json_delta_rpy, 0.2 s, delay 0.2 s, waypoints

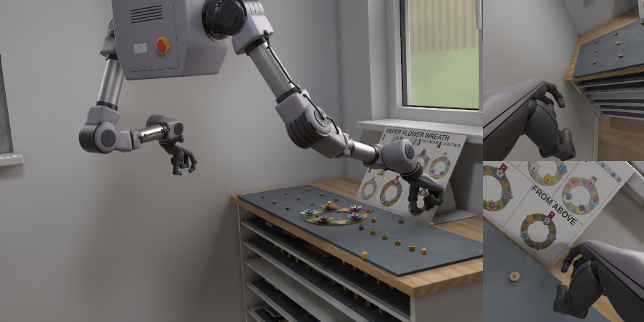R 442 -560 53, 0 0 -100, 89 -45 0, 12, tips 16 27 108, 23 65 109, 5 44 74, -11 40 66, -27 37 59. L 306 289 148, 0 0 -100, -99 -14 0, 23, tips 15 -20 108, 23 -73 109, 5 -43 74, -11 -40 66, -27 -37 59. Base. Camera -1202 -1167 519, 78 61 -16, 61 -79 -7

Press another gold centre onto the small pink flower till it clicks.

{"right": {"position": {"x": -4.5, "y": -23.5, "z": -15.2}, "rotation": {"roll": -0.5, "pitch": -0.1, "yaw": -3.5}, "thumb": {"thumb_x": 0.1, "thumb_y": -0.2, "thumb_z": 0.0}, "index": {"index_x": -0.2, "index_y": -0.3, "index_z": -0.1}, "middle": {"middle_x": 0.0, "middle_y": 0.0, "middle_z": 0.1}, "ring": {"ring_x": -0.2, "ring_y": 0.2, "ring_z": -0.1}, "little": {"little_x": -0.4, "little_y": 0.4, "little_z": -0.4}}, "left": {"position": {"x": -0.4, "y": 0.8, "z": 0.0}, "rotation": {"roll": -0.1, "pitch": -0.4, "yaw": -0.8}, "grip": 0.23, "thumb": {"thumb_x": 0.1, "thumb_y": 0.1, "thumb_z": 0.0}, "index": {"index_x": -0.2, "index_y": 0.4, "index_z": -0.1}, "middle": {"middle_x": 0.0, "middle_y": 0.0, "middle_z": -0.2}, "ring": {"ring_x": -0.2, "ring_y": 0.1, "ring_z": -0.5}, "little": {"little_x": -0.3, "little_y": 0.1, "little_z": 0.1}}, "base": {"forward": 0.5, "left": 0.1, "turn_left": -0.1}}
